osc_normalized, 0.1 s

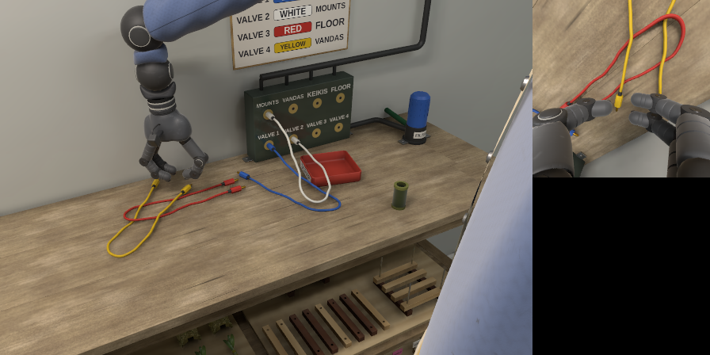R 923 -251 51, -3 -7 -100, 90 42 -6, 25, tips 0 -24 159, 15 23 160, -15 23 160. Camera 99 365 650, 57 -64 -52, -76 -65 -3

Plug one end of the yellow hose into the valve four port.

[0.005, -0.001, -0.043, 0.002, 0.004, 0.000, 0.67, 0.000, 0.000, 0.000, 0.000, 0.000, 0.000, 0.000, 0.000, 0.000]
